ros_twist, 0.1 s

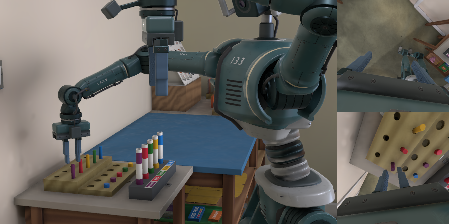R 567 -302 100, 0 1 -100, -92 -39 0, 26. L 358 402 436, 0 0 -100, 0 -100 0, 110. Base. Camera 451 1312 563, -12 -97 -19, -99 12 -1

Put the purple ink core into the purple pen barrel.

right_twist: {linear: {x: 0.003, y: -0.011, z: -0.053}, angular: {x: 0.00, y: 0.00, z: 0.00}}
right_gripper: {position: 0.026}
left_twist: {linear: {x: 0.000, y: 0.000, z: 0.000}, angular: {x: 0.00, y: 0.00, z: 0.00}}
left_gripper: {position: 0.110}
cmd_vel: {linear: {x: 0.000, y: 0.000}, angular: {z: 0.00}}
